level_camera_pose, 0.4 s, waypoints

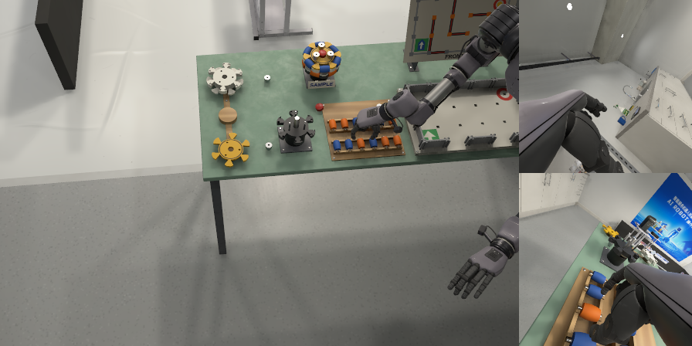R 403 1689 1169, 0 100 1, -99 0 11, 33, tips 15 14 125, 23 80 126, 5 44 75, -11 40 66, -27 38 59. L 572 1461 512, -44 65 -62, 64 71 29, 96, tips 15 12 123, 26 -105 124, 5 -106 125, -16 -106 122, -40 -102 103. Base. Camera 2556, 1 86 51, 100 -1 0
R601922542500600501401500511033t500500500i500500500m500500500r500500500l500500500 L643865378456565438564571529096t500500500i500500500m500500500r500500500l500500500 B500500500

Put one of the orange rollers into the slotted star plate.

R601924542500600500400500509019t500509500i498487499
